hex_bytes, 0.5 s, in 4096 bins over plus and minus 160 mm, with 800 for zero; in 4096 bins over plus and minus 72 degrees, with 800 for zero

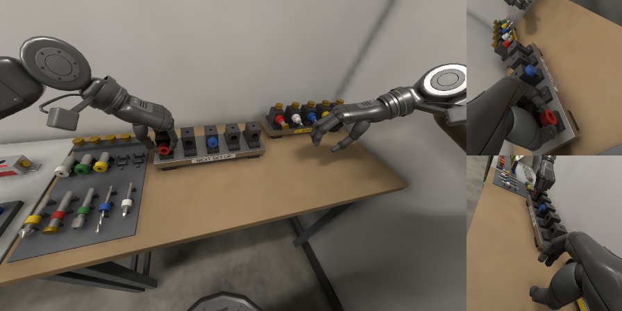R 272 267 317, -27 96 -7, -94 -25 22, 40, tips 15 19 125, 23 74 125, 6 75 125, -10 40 66, -21 39 60. L -163 291 298, -3 100 9, -96 0 -27, 11, tips 16 -29 124, 16 -64 125, 7 -45 63, -10 -43 56, -22 -42 51. Base. Head -15 31. Camera 363, 5 72 69, 100 -7 0

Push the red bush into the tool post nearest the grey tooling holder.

8018018008008008009458008008008008008008008008008008008008008008007B980180D800800800DCE7DB93785E7ED6DA860800800800800800800800800800800800800800800
